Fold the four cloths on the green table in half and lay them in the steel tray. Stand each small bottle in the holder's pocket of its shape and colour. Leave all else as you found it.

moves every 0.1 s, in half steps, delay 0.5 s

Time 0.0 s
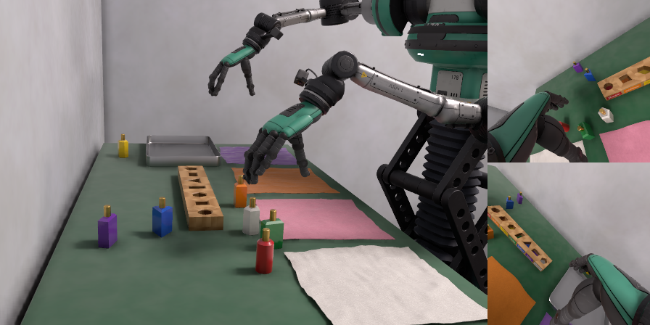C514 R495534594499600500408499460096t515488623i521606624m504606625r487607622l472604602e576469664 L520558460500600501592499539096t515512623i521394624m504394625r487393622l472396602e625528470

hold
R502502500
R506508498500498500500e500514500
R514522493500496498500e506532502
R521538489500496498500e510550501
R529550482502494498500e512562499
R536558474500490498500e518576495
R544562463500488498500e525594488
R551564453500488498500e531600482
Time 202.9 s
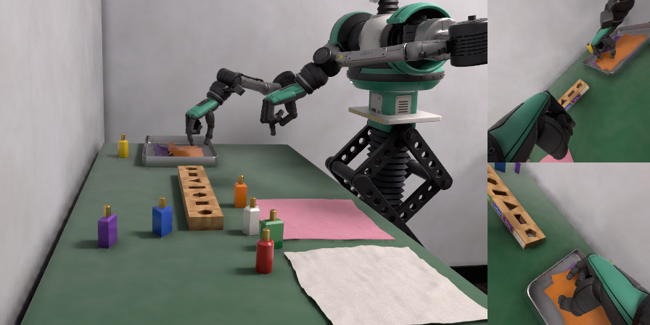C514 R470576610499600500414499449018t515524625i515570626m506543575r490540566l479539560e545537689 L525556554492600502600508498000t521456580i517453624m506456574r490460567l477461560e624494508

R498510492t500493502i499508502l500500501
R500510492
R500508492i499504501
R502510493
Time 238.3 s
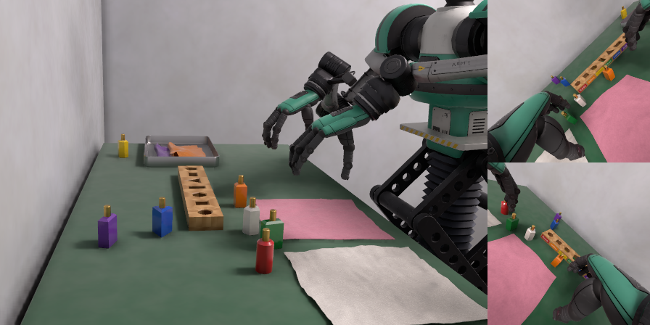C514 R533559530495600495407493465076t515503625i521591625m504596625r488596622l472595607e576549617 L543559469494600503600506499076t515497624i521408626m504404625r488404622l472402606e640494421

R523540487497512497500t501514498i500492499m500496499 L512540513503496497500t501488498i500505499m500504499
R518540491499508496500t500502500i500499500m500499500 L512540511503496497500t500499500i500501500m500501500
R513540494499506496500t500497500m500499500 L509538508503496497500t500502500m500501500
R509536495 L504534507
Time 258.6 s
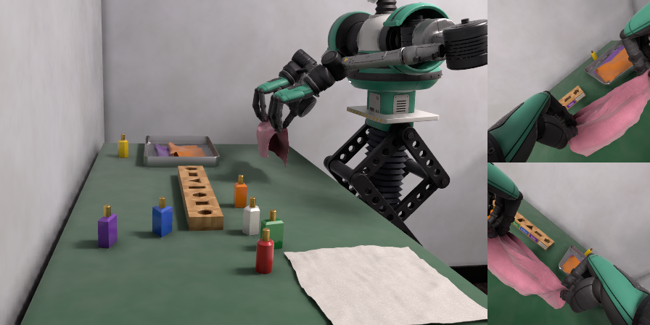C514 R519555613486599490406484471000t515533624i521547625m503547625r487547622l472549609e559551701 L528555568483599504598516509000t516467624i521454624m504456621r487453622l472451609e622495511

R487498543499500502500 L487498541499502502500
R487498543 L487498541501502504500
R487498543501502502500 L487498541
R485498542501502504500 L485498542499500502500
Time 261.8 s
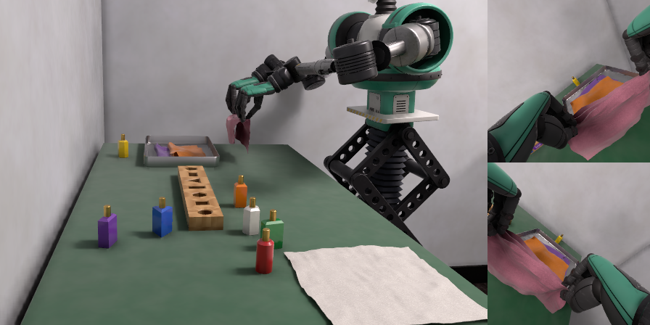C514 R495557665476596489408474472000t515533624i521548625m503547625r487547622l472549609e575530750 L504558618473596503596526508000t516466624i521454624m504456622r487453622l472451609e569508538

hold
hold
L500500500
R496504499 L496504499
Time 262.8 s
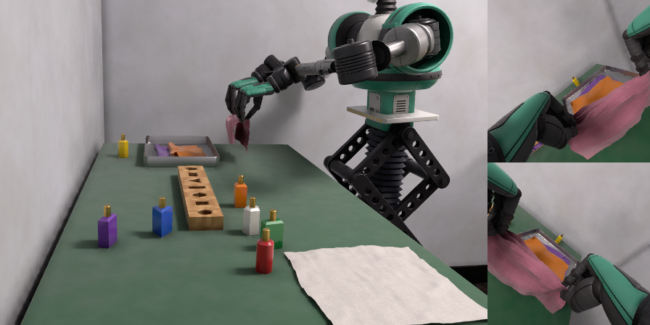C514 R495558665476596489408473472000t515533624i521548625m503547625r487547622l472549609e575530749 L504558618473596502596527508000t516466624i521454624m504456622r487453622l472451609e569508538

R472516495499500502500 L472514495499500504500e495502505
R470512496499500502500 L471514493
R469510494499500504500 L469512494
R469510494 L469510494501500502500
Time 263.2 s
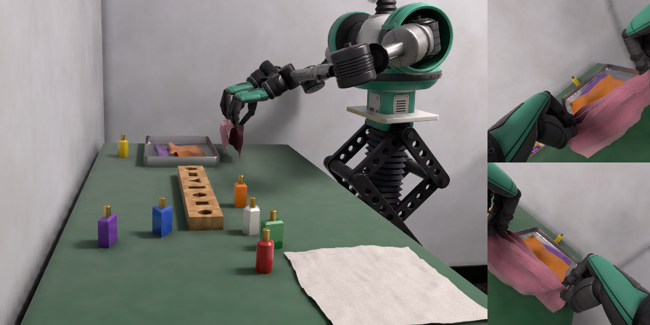C514 R490563664474596488408471472000t515533624i521548625m503547625r487547622l472549609e574533747 L499563617471596501595529508000t516466624i521453624m504456622r487453622l472451609e568510539

R469510494 L469510494499500504500
R469510494499500504500 L469510494
R469510494 L469510492499500502500
R469510494 L469510492
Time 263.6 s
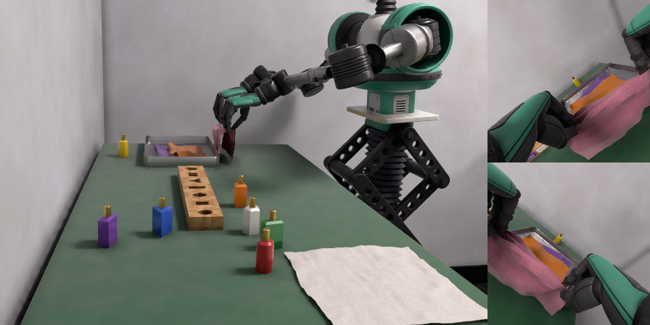C514 R483566663472595487409469472000t515533624i521548625m503547625r487547622l472549609e572536744 L492566616469595501595531508000t516466624i521453624m504456622r487453622l472451609e567511541

R469510494501500502500 L469510494501500504500
R470512496501500504500 L471510493e493500510
R469512494499500504500 L471512493499500502500e493498510
R469512494 L469510494499502502500e493502512
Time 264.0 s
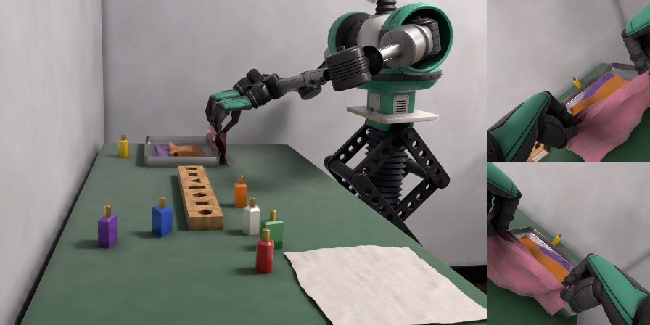C514 R477569662470594487410467472000t515533624i521548625m503547625r487547622l472549609e570538740 L485569614467594501594533508000t516466624i521453624m504456622r487453622l472451609e566512543

R469512494499500502500 L469512494e495506512
R470512496 L469512494499500504500e494506514
R470512496501502502500 L469512494
R469512494501502504500 L471512493
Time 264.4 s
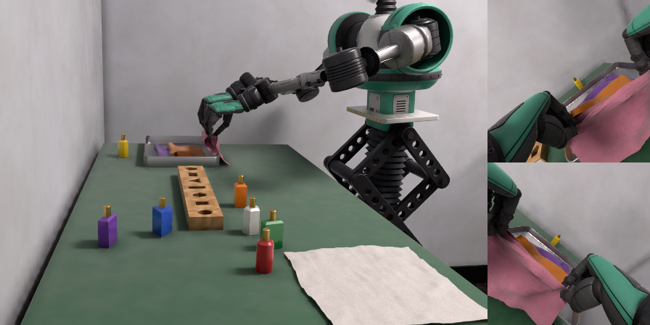C514 R470571661468594487410466472000t515533624i521548625m503547625r487547622l472549609e567540736 L479571613466594501594534508000t516466624i521453624m504456622r487453622l472451609e565513545

R469514494 L471514493501500502500
R470514496499500502500 L472514495
R470514496 L469514494
R469514494 L469514494499500502500
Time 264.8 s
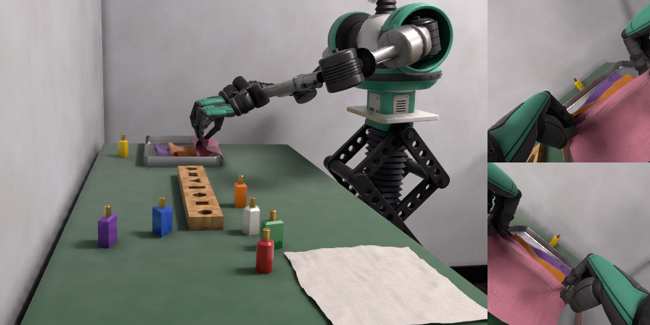C514 R463574659467593487411464472000t515533624i521548625m503547625r487547622l472549609e564542731 L472574612464593500593536507000t516466624i521453624m504456622r487453622l472451609e563514548

R471514493501500502500 L471514493
R471514493 L472514495
R470514496 L471514493e490500524
R470512496 L471514493
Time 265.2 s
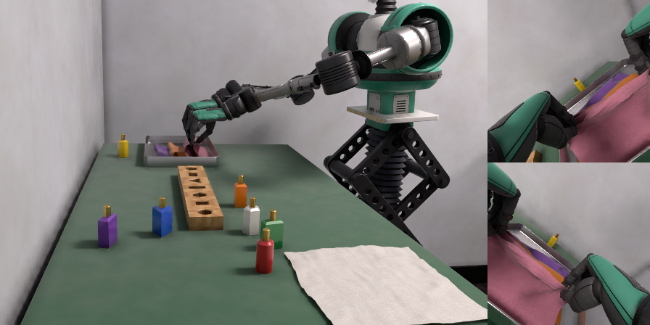C514 R456577658465593487411463473000t515533624i521548625m503547625r487547622l472549609e561543727 L465577611463593501593537507000t516466624i521453624m504456622r487453622l472451609e562516552

R472512495 L469512494
R476510494 L476510494
R482508497 L484506496
R491502498 L493502498t504463481
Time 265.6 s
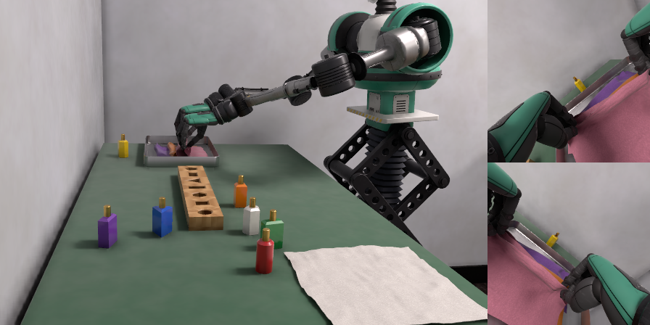C514 R450580657465593487411463472000t515533624i521548625m503547625r487547622l472549609e557543722 L459581609462593500592538507000t516466624i521453624m504456622r487453622l472451609e560517556

hold
Lm501505498
hold
hold
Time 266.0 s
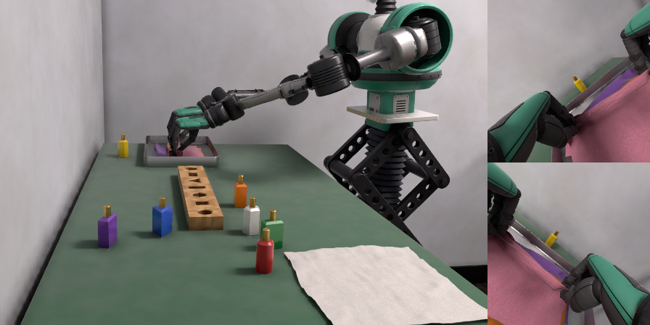C514 R444583656465593487411463472000t515533624i521548625m503547625r487547622l472549609e553542717 L453583608462592500592538507000t516465624i522452625m504455622r487453622l472451609e558518562

hold
L498496499
R500500500500502500500 L494494500500502500500
R500500500500506500500 L491492498500506500500
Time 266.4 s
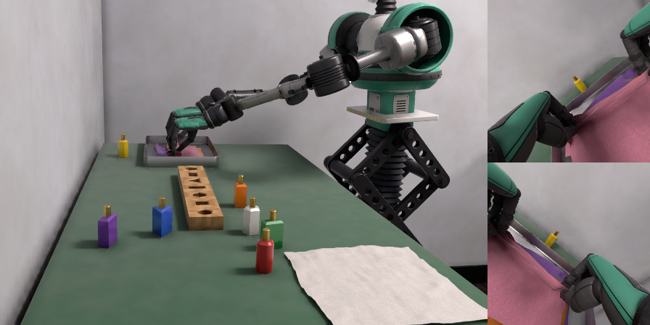C514 R443583656465593487412462472000t515533624i521548625m503547625r487547622l472549609e552542716 L452583608462592500592538507000t517464624i522452625m506454623r487453622l472451609e558518563

R501500502500508500500 L489492499500508500500
R500498500500508500500 L487492497499508502500
R500498500501510502500 L485494498499508504500
R500498500501510502500 L485498498499510504500
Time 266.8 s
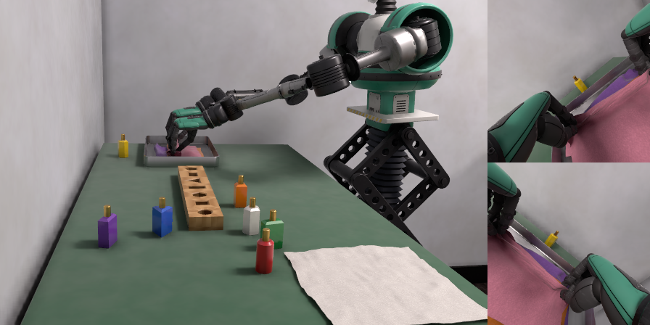C514 R443583656465593487411462473000t515533624i521548625m503547625r487547622l472549609e552542716 L452583608462592500592538507000t517464624i522452625m506454623r487453622l472451609e558518563

R501500502500510500500 L485500498499510502500
R500500500500510500500 L485500498499510502500
R500500500500510500500 L485500498501510504500
R501498502500510500500 L485502498501510504500
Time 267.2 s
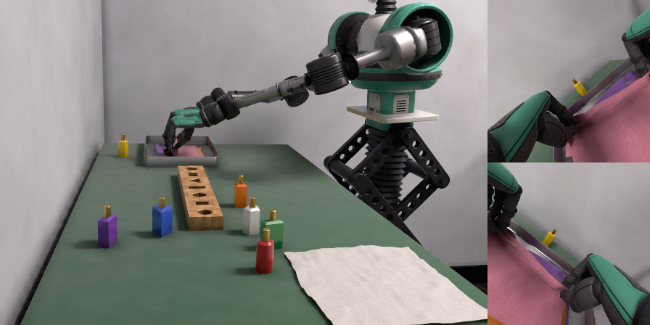C514 R443583656464593489410462478000t515533624i521548625m503547625r487547622l472549609e553543714 L449582608461592502592539501000t517464624i522452625m506454623r487453622l472451609e557517563

R500498500500510500500 L485504500501508502500
R500500500500508500500 L485506500499508502500
R501500502500508500500 L487506499499508504500
R501500502500508500500 L490506501499508504500
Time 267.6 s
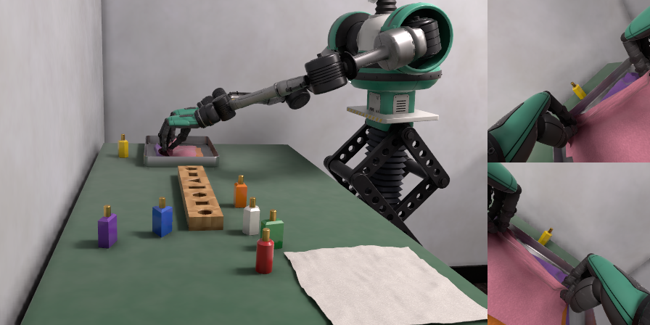C514 R443583656463592492409462485000t515533624i521548625m503547625r487547622l472549609e554545711 L446582608459591505591541494000t517464624i522452625m506454623r487453622l472451609e557517565

L491504498501506502500
R500498500500502500500
hold
hold
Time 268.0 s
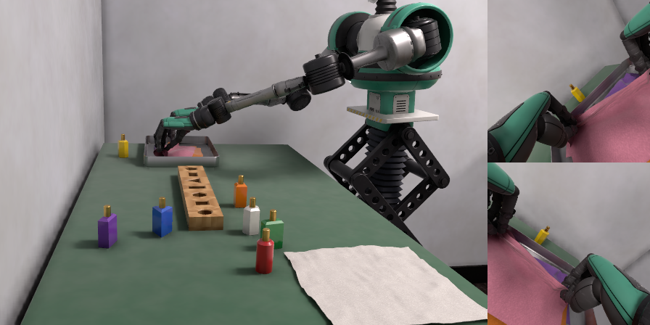C514 R443583656462592494408462491000t515533624i521548625m503547625r487547622l472549609e555546709 L442583608457590508589543488000t517464624i522452625m506454623r487453622l472451609e556518569

hold
Li496521489m499496500
Lm499492500
Lm499492500
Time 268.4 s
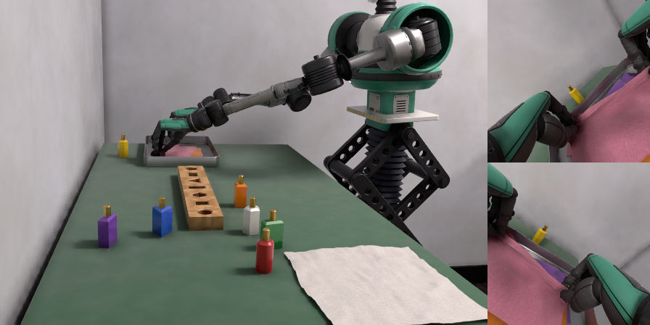C514 R443583656462592495408462494000t515533624i521548625m503547625r487547622l472549609e555547708 L441584608457590509588544485000t517464624i522452625m506454623r487453622l472451609e556518572

Li496521489m499492499
R502500499 Lm499492500
Lm500490500
Lm500489501
Lm500490501
hold
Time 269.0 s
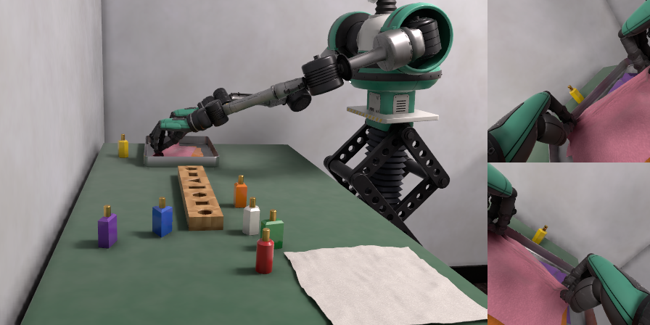C514 R443583656462593495408462494000t515533624i521548625m503547625r487547622l472549609e555547708 L441584608456590509588544486000t513452620i522453625m505443625r487453622l472451609e556518572

hold
hold
L500492500
L502482499
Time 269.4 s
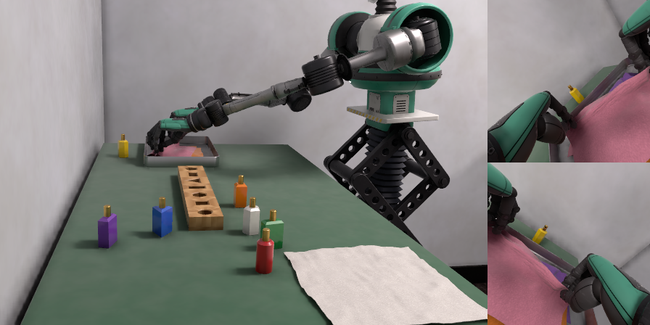C514 R443583656462592495408462494000t515533624i521548625m503547625r487547622l472549609e555547708 L441584608456590509588544485000t512446617i521457623m504432624r487453622l472451609e556518572

L504476501
L504474501
L504482501
L502494501
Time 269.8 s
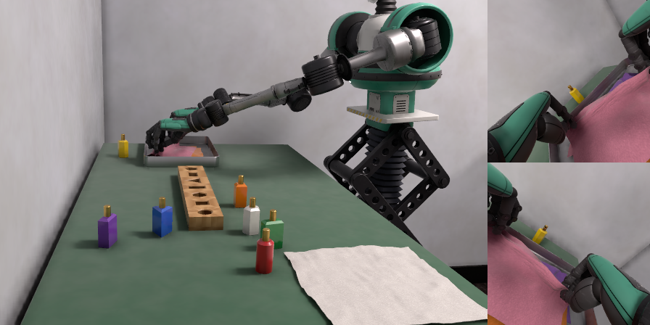C514 R443583656462592495408462494000t515533624i521548625m503547625r487547622l472549609e555547708 L441583608456590509588544485000t512446616i521458623m504426625r487453622l472451609e556518572

hold
hold
L504496499499498498500t505505503i499503498m500512500r500489500l500494500
L508490498498496499500t502529509i502478502m500507500r500480500l500477501
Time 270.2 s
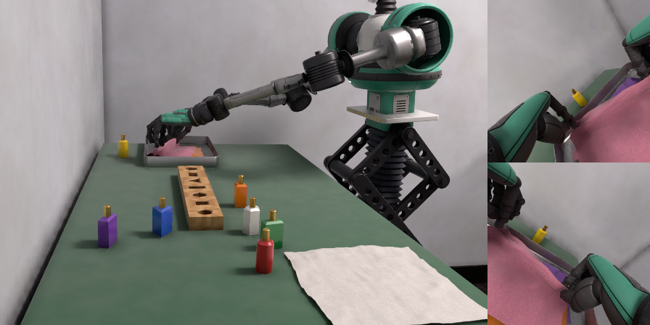C514 R443583656462592495408462494000t515533624i521548625m503547625r487547622l472549609e555547708 L441579608456589509588545486000t512445616i521458623m504426625r487453622l472451609e556516568

L510484497495492497500t502530509i502474502m500502500r500483500l500480500
L512482499497490497500i502478503r501491500e496478487
L514482498496490495500t502512502i500487501r500494500l501495499
L514480498495490495500
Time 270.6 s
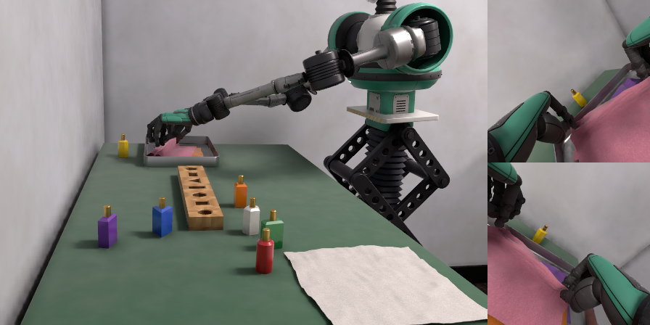C514 R443583656462593495408462494000t515533624i521548625m503547625r487547622l472549609e555547708 L442579608457590509589544486000t512445616i521458623m504426625r487453622l472451609e556515567

L515482500495490495500t501501499
L514482498496490495500
L512484497497492497500i499500501
L508488498498494499500t501500500
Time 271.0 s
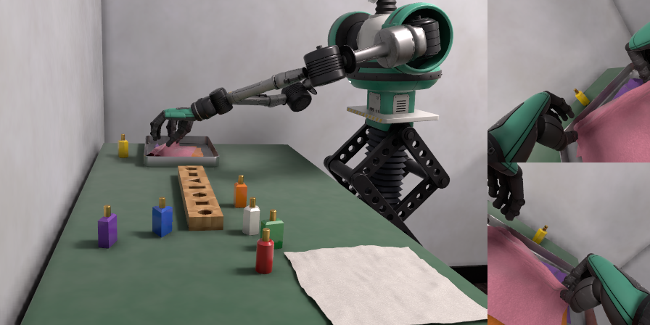C514 R443583656462592495408462494000t515533624i521548625m503547625r487547622l472549609e555547708 L444575607458591505590542490027t513475626i523434625m504431626r488434622l472430610e555512564

L504494501
L502498501499498498500i500501500
hold
hold
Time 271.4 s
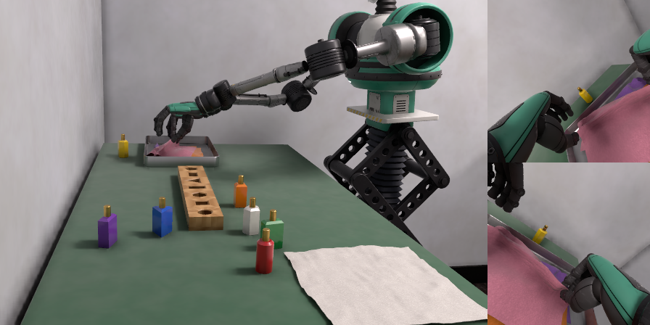C514 R443583656462592495408462494000t515533624i521548625m503547625r487547622l472549609e555547708 L447572607462592499592538495031t514476625i522430625m504430626r487431622l473428609e555509562

hold
R505498503 L504498501 B502500500
R510498506 L510498506 B505501500
R515500508 L515500508 B508502500
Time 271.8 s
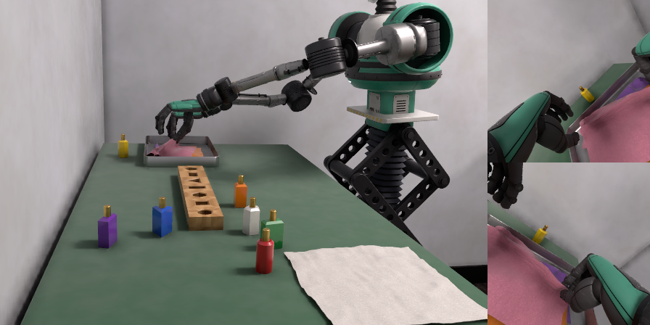C514 R443583656462592495408462494000t515533624i521548625m503547625r487547622l472549609e555547708 L448571607463593497593537497031t515476625i521430626m504430626r487431622l473428609e555507561

R519502509 L519502509 B511503500
R523500508e515504523 L521502509 B513504500
R524500510e515504525 L524500510 B513504500
R522500511e514504521 L524500510 B512503500
R522500511 L522500511 B511502500
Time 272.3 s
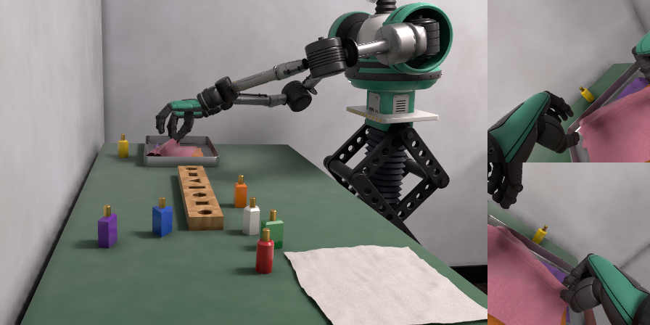C514 R443583656462592495408462494000t515533624i521548625m503547625r487547622l472549609e555547708 L448570607462593497593537497031t515476625i521431626m504430626r487431622l473428609e554507560

R517498510 L517498510 B508502500
R512500505 L510500506 B505502500
hold
hold
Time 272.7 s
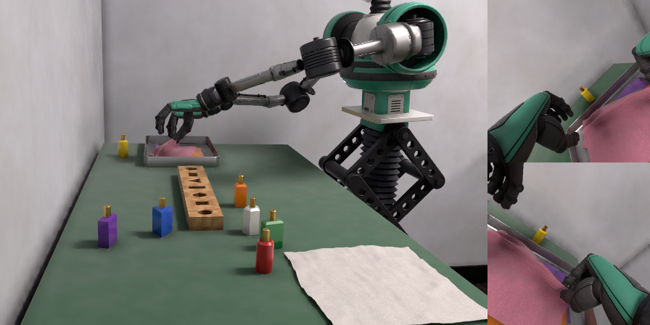C514 R443583656462592495408462494000t515533624i521548625m503547625r487547622l472549609e554548710 L448571606463593497593537497031t515476625i521431626m504430626r487431622l473428609e551508555

L502498501
hold
hold
L499500498
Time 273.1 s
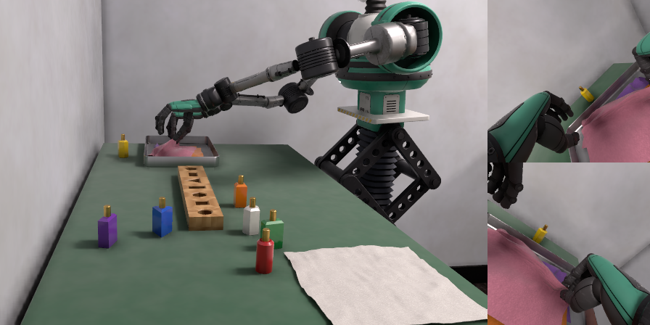C514 R443583656462592495408462494000t515533624i521548625m503547625r487547622l472549609e553549712 L448571607463593496593537497031t515476625i521431626m504430626r487431622l473428609e548508552

hold
hold
Lt500498500i500502500m500501500r500501500
L495502504501498498500t500496499r500503500l500503500
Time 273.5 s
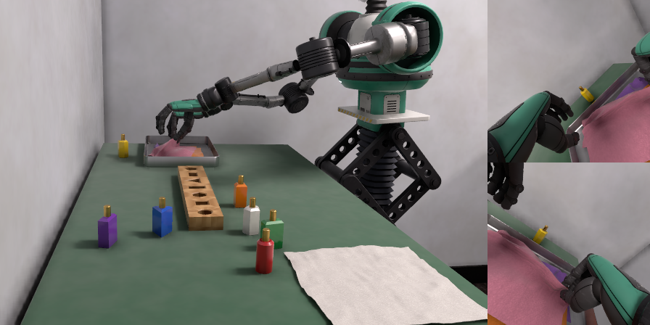C514 R443583656462592495408462494000t515533624i521548625m503547625r487547622l472549609e553549712 L448571607463593496593537497031t515476625i521431626m504430626r487431622l473428609e548508552

L487506506503494495500t501489498i500506499m500503499
L480510510504490493500t500497499i500502499m500501499l500503500
L476512511506488490500t500492498i500505499m500503499
L473512514505488488500t499503501i500499500m500502500
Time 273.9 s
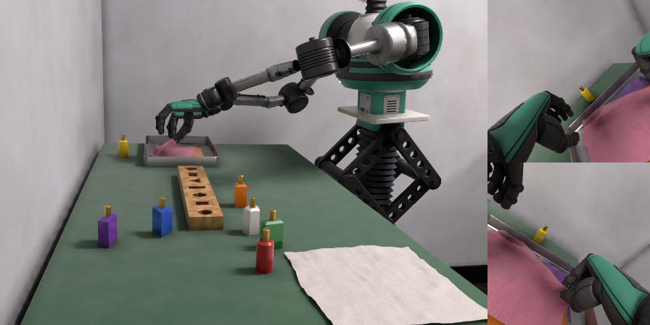C514 R443583656462592495408462494000t515533624i521548625m503547625r487547622l472549609e553549712 L448571606463593497593537497031t515476625i521431626m504430626r487431622l473428609e548508552

L472512512505488488500
L474514511506488490500m500500501
L477514508506488490500
L481514507504490493500
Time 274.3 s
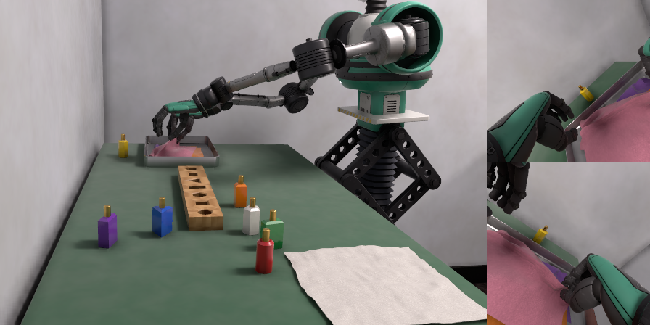C514 R443583656462592495408462494000t515533624i521548625m503547625r487547622l472549609e553549712 L445573608467594497594533503020t516469623i521435625m504433625r487433622l472431609e547509556

L485514506503494495500
L493518504501498496500
L496518501501498498500
L498518501
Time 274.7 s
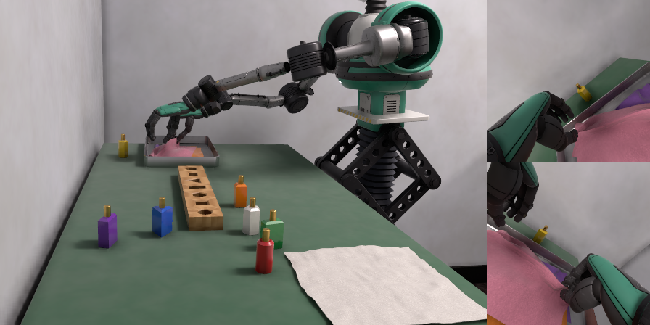C514 R443583656462592495408462494000t515533624i521548625m503547625r487547622l472549609e553549712 L440576610476597499596524512022t515471624i521435625m504434625r487433622l472432609e544510568

L498520499499500498500
L498520501
L498518501499500498500
L500516500
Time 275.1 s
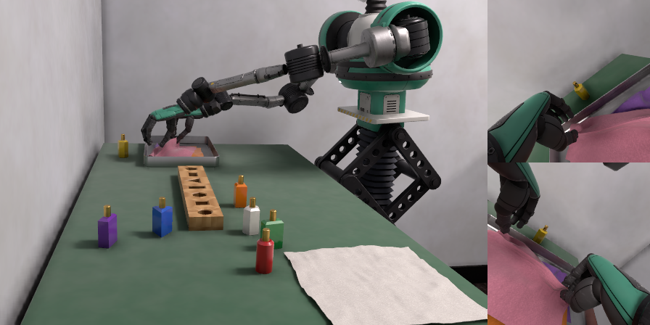C514 R443583656462592495408462494000t515533624i521548625m503547625r487547622l472549609e553549712 L437580612480598500597520516022t515471624i521434625m504434626r487433622l472432609e543512578

L500512500
hold
L500500500502500499500
hold
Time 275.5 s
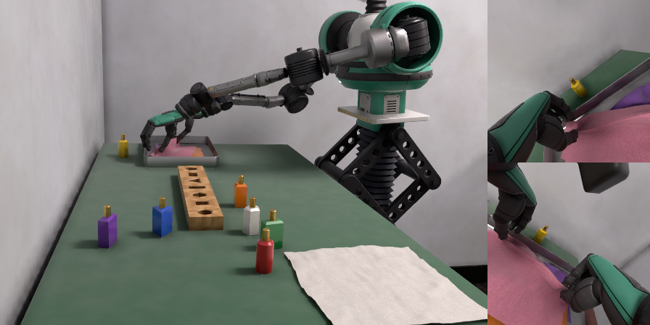C514 R443583656462592495408462494000t515533624i521548625m503547625r487547622l472549609e553549712 L437584612481598500597518517022t515471624i521434625m504434626r487433622l472432609e544514583

hold
L500502500499500502500t500497500i500501500m500503500r500503500l500503500
L500506500t500495500i500504500m500505500r500505500l500505500
L500508500t500495500m500505500r500505500l500505500
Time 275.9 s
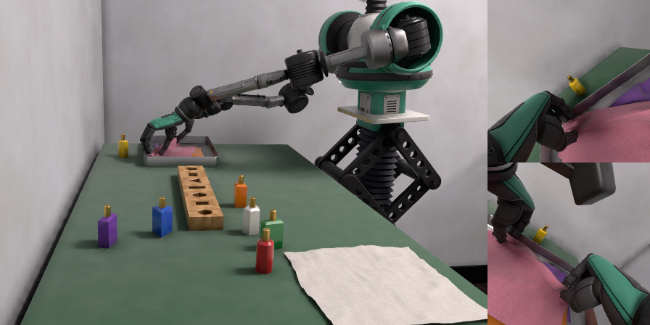C514 R443583656462592495408462494000t515533624i521548625m503547625r487547622l472549609e553549712 L437586612482598500597518517022t515471624i521434625m504435625r487433622l472432609e545516588

L502506499500500500500t500495500i500504500m500505500r500505500l500506500
L502508499t500496500i500504500m500505500r500505500l500506500
Lt500496500i500504500m500505500r500505500l500506500
L500504500t500495500i500504500m500504500r500505500l500506500
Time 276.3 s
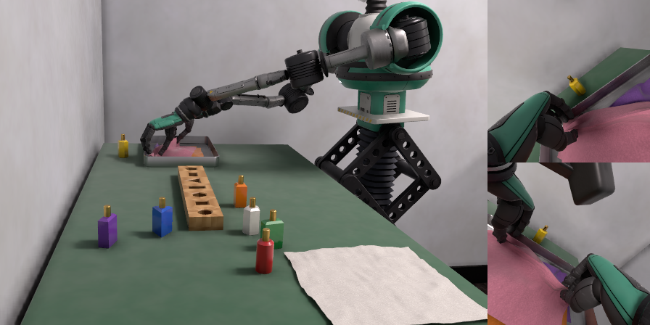C514 R443583656462592495408462494000t515533624i521548625m503547625r487547622l472549609e553549712 L436586612481598500597519517020t515470624i521435625m504436625r487435622l472433609e545516587

Lt500495500i500504500m500505500r500505500l500506500
Lt500495500i500504500m500505500r500506500l501506500
Lt500494500i500504500m500505500r500506500l501506500
Lt500494500i500505500m500505500r500506500
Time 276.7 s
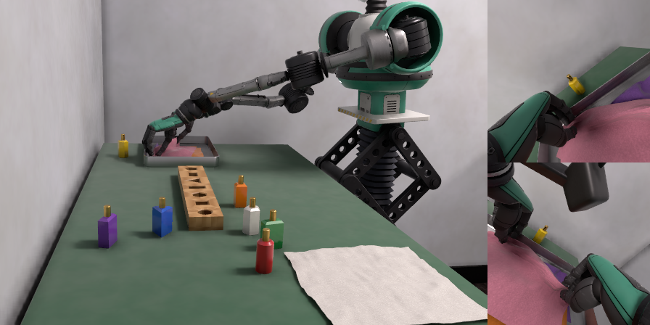C514 R443583656462592495408462494000t515533624i521548625m503547625r487547622l472549609e553549712 L436587611481598500597519517008t515464624i521440625m504443625r487442622l472441610e545517589

Lt500493499i500505500m500505499
Li500506499
Lt500495499m500503499
Lt502479493i499509496m501507497
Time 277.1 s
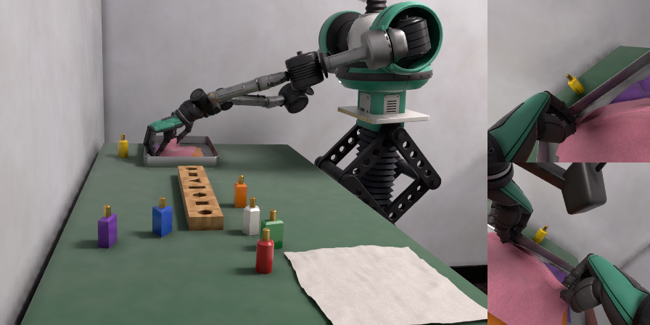C514 R443583656462592495408462494000t515533624i521548625m503547625r487547622l472549609e553549712 L436588612481598500597519517000t515460625i521445625m504448626r487448622l472448610e546517590

Lt504464484i498516492m501510494
Lt506456476i497520490m502513492
Lt507460477
hold
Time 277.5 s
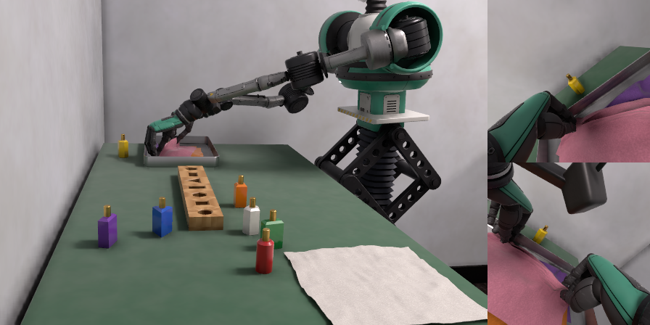C514 R443583656462592495408462494000t515533624i521548625m503547625r487547622l472549609e553549712 L436588612481598500597519517000t515459626i522448626m504450627r487453622l473451610e546517590

Lt508465479m503511494
L500496500i497521489
L500492500
L502486501499500502500t506469481
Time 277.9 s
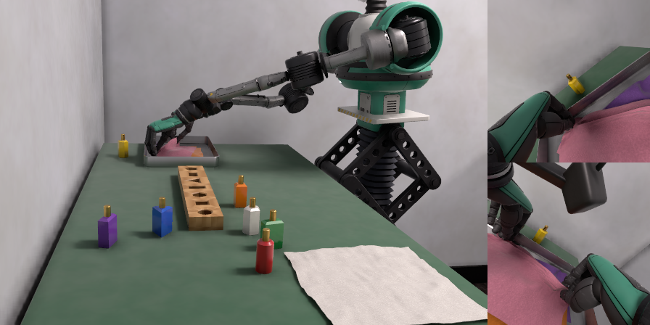C514 R443583656462592495408462494000t515533624i521548625m503547625r487547622l472549609e553549712 L436588611481598500597519517000t512450623i520447626m502452625r487453622l473451610e546517590

L505482503499500504500m501512493
L508478500499500504500
L511476501499500504500e499498451
L513474503499500504500e502504454
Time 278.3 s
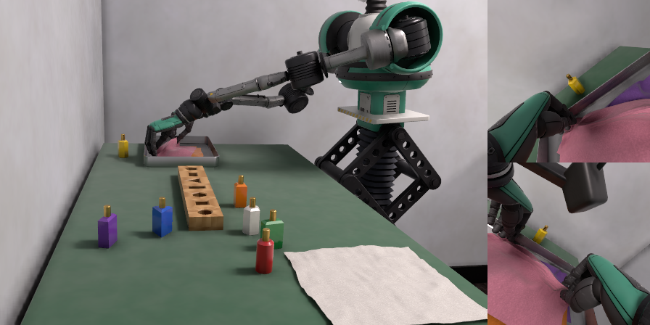C514 R443583656462592495408462494000t515533624i521548625m503547625r487547622l472549609e553549712 L436587611481598500597519517000t514445622i522449626m504452626r487453622l473451610e546517589

L513472503499500504500e503500460
L513476501501500504500t501512503i499501500m501498500r500496500l500496500
L511482501501500504500t500512502i500500501m500497500
L507490502t500512501
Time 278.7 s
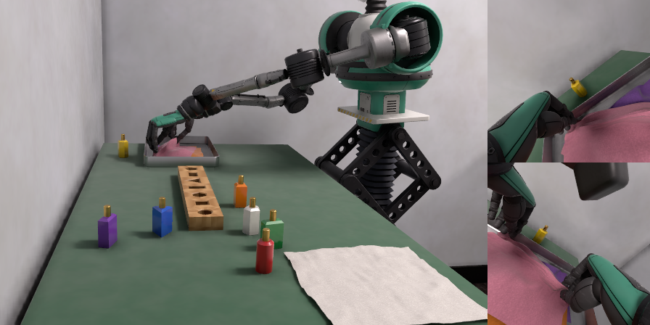C514 R443583656462592495408462494000t515533624i521548625m503547625r487547622l472549609e553549712 L438583612477597499596522517000t514445622i522449626m503452626r487453622l473451610e544515578

Lt499509500i500502499m500498500
Lt499507501
Lt499504500i501501500m499498501
Rt505536483 L502498499i501499500
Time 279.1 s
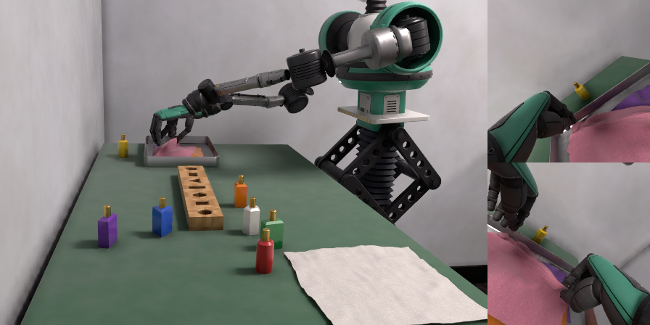C514 R443583656462592495408462494000t515533624i521548625m503547625r487547622l472549609e553549712 L440578612475597499595525517000t514447622i522447626m504451626r487451622l473449610e545515572

Rt503528489i498488494m502497497r500505500l499505501 L510494493498502501500t498512502i502491503m498490503r500493501l498493501
Rt501508498i500506500m501511501r500511500l499512501 L519488484498506499500t498526503i502480504m497478504r500482501l497483501
Rt500493501i500517501m500521502r499519500l500519500 L530480475499508496500t498535502i503468504m500469502r500478500l499477500
Rt499489501i500519500m501517500r500514500l501514500 L541472470499510496500t500526500i500477500m500476501r499479499
